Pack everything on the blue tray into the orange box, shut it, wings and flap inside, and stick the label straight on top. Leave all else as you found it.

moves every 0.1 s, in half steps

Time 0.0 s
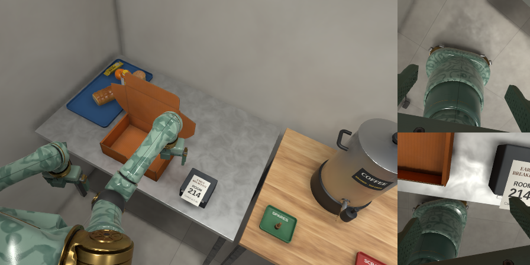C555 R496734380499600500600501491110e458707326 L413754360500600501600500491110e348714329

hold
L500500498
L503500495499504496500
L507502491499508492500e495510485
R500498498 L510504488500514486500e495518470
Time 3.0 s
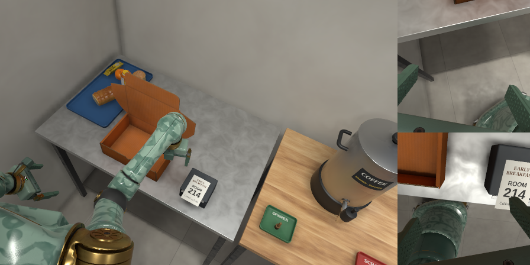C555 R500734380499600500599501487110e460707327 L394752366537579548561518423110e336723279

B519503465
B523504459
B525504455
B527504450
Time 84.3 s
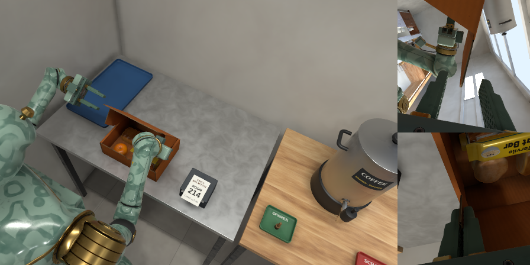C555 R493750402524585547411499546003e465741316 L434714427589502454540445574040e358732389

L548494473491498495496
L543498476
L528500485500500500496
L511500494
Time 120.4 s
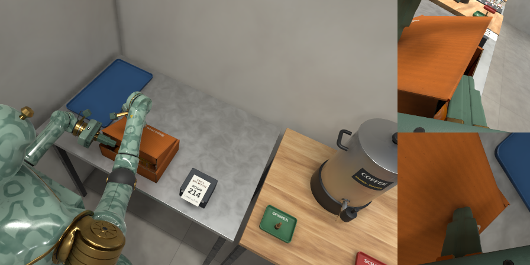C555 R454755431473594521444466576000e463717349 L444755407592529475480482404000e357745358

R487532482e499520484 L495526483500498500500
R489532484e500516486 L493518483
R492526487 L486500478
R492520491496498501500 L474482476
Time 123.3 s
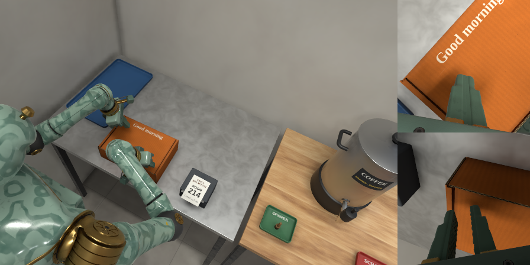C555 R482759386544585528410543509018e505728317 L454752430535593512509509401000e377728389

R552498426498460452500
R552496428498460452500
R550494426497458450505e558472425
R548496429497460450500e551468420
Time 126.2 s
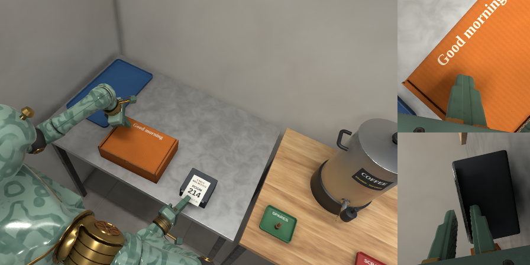C555 R521768359565507575497600494018e527716283 L455752431534593512509510401000e378728390

hold
R500500500500500500496
hold
R500500498500500500497
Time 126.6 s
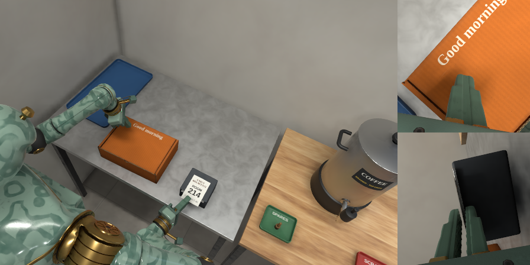C555 R521768359565507575497600494008e527716283 L455752431534593512509510401000e378728390

hold
R500502498500500500497
hold
hold
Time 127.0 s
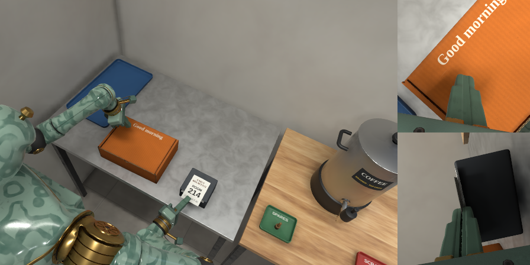C555 R521767359565505576497600495000e526716283 L455752431534593512509510401000e378728390

R495482497
R493460493
R481442497
R471438507498500500500
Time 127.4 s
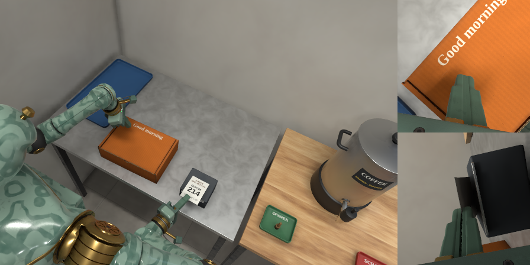C555 R519760359565507575496600494000e528713280 L455752431534593512509510401000e378728390

R453454533496500501500
R433472556494498501500e478534547
R420486567494498503500e464548563
R417490571494498503500e455552567
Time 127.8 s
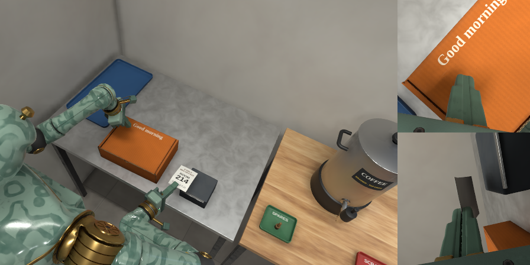C555 R505753369565511575495599490000e524719288 L455752431533593512509510401000e378728390

R415492572494498503500e447550568
R417492569494498503500e441544569
R419494569494498503500e439540568
R417494571494498503500e433534571
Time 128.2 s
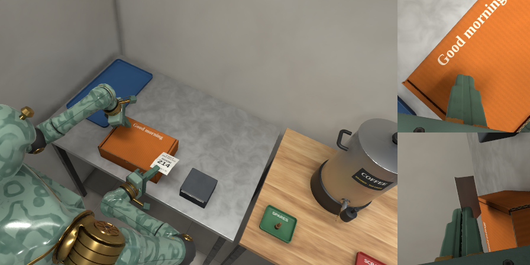C555 R487752384564516575493599485000e511729303 L455752431533593512509510401000e378728389

R417492569494498503500e431526571
R417492569492498503500e429516569
R419492569493496505500e429510567
R424492564e432502563
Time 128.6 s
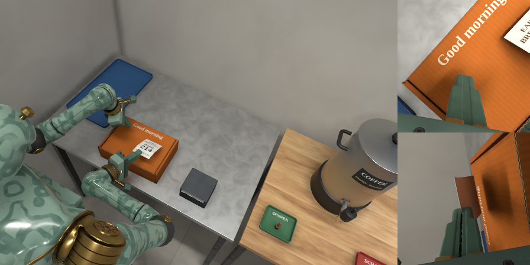C555 R468750400563521575491598480000e494734318 L455752431533593512509510401000e378728390

R442494549496498503500
R459496534496498503500
R480498516
hold
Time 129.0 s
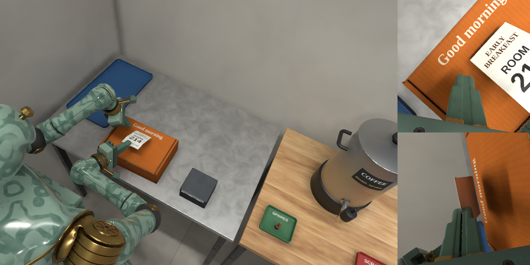C555 R458749407562524575490597478000e485733326 L455752431534593512509510401000e378728390

R500498500
hold
R500504500 L502500498
R500520500 L516504489
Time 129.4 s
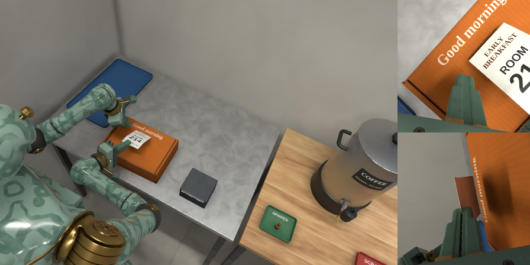C555 R458749408562523575490597478000e485733326 L455752431534593512509509401000e379728389

R502538500 L533508480
R500542498 L550512473
R497540494 L560516469
R497536494e496502499 L548524473
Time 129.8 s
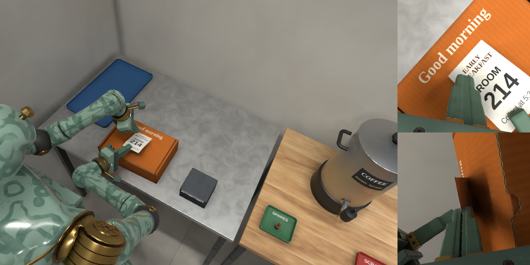C555 R458758407562523575490597478000e483734325 L465755426533594512509509401000e385726387

R497532494e496500501 L529530483
R497520496 L513532492
L504526497
L500520498
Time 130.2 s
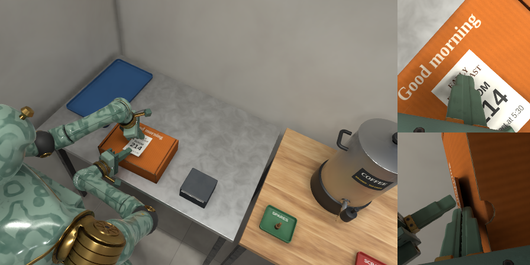C555 R458763407562523575490597478000e483735325 L469762423533594512509509401000e387726386

L500516498
hold
L500504500
hold
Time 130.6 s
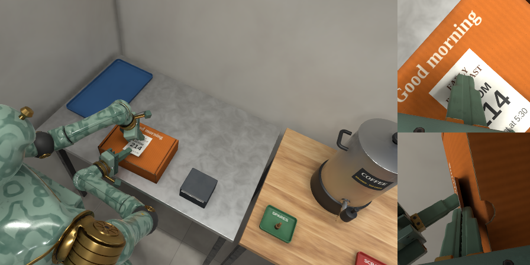C555 R458762407562523575490597478000e483734325 L469764423534593512509510401000e387727385

hold
R500494498500500500513 L500502500
R497490496
R487490484
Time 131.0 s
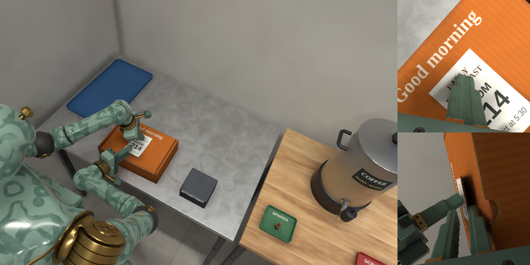C555 R458761407562523575490597478013e483734325 L469764423534593512509509401000e387727385

R480486467498500500506
R494476456
R516466451500500500510 L500500500
R542458452e550502463 L495488493
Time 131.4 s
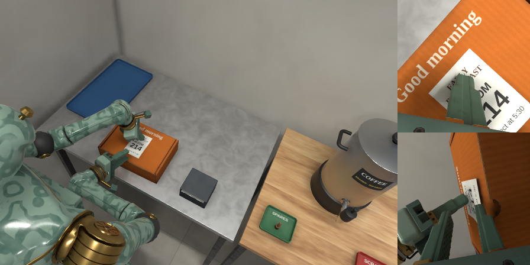C555 R457756398561524575489597477029e486737318 L469764423534593512509509401000e387727385

R561454453502502498509e564494460 L491478481
R567452454e565488456 L484486466
R567452454502502500508e565482452 L478502457
R565454456e563478454 L485514470
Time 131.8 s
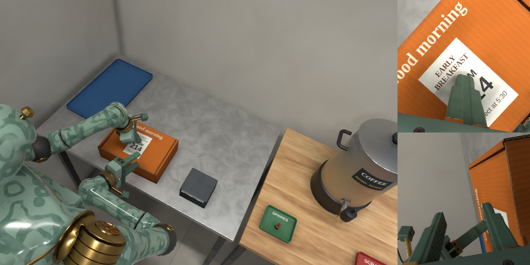C555 R471747388561524575489597478046e500734309 L466762417534593512509510401000e384731382

R562458461500500498504 L494520489
R548468471 L500516498
R531478480 L500502498
R516488489 L494490491
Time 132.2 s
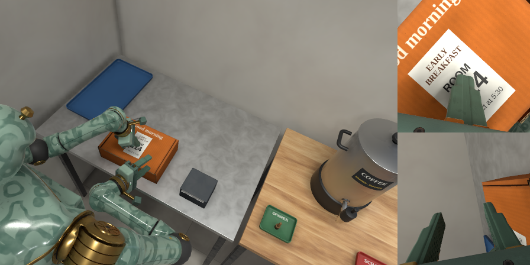C555 R481740381561524576490597477050e510730302 L465764415534593512509510401000e383732381

L490478479
L484484466
L481502459
L485516470
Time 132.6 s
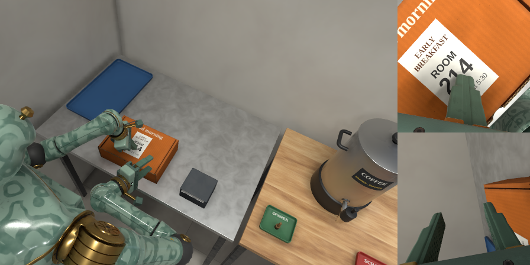C555 R482739381561524575490597478050e511730302 L462762408534593512509510401000e380735377

L494520489
L500514498
L500500500
L500484500
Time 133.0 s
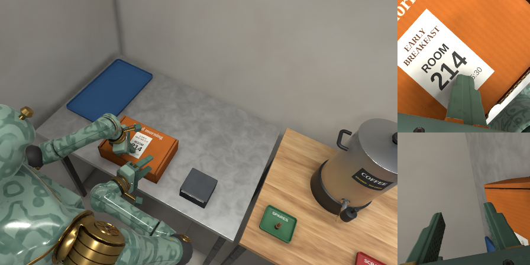C555 R482739381561524575490597478050e511730302 L462764407534593512509510401000e379736376

L496464501500500500511
L478446502
L460438505500500500529
L443442508
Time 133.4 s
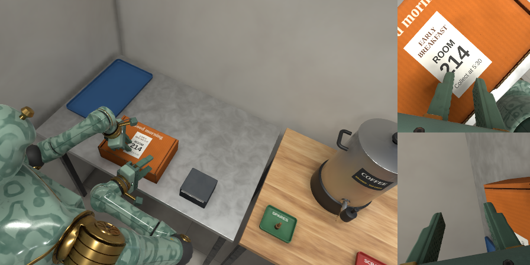C555 R482739381561524575490597478050e511730302 L457754407534593512509510401029e378736377

L433450510500500502514
L431456510
L437460509500500500507e454492537
L450470507e445482554
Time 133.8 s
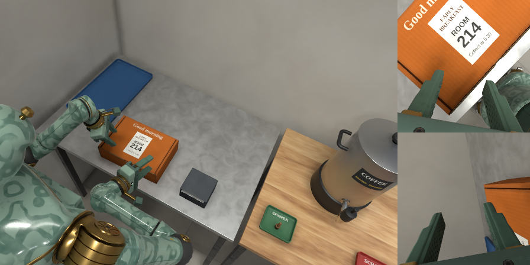C555 R482739381561524575490597478050e511730302 L443744409534593513509510401050e370736380

L466480504e454478551
L482490503498500502500
hold
hold
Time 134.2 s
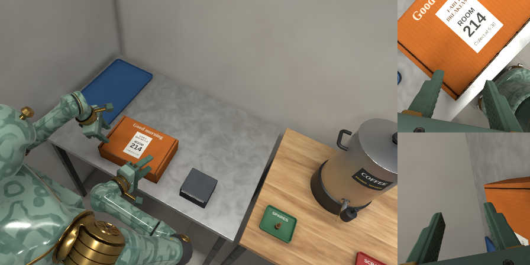C555 R482739381561524575490597478050e511730302 L438741410533593512509510401050e364733387

hold
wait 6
L500498498
hold
hold
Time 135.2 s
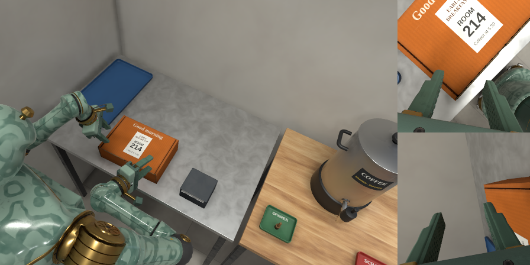C555 R482739381561524575490597478050e511730302 L438741410533594512509510401050e364733387

hold
hold
hold
hold
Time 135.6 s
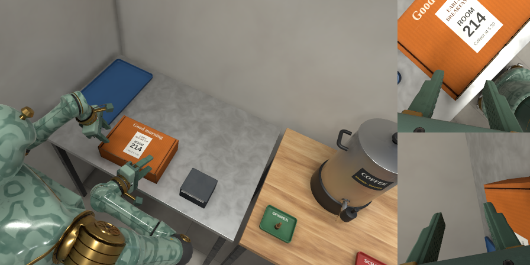C555 R482739381561524575490597478050e511730302 L438741410533594512509510401050e364733387

done
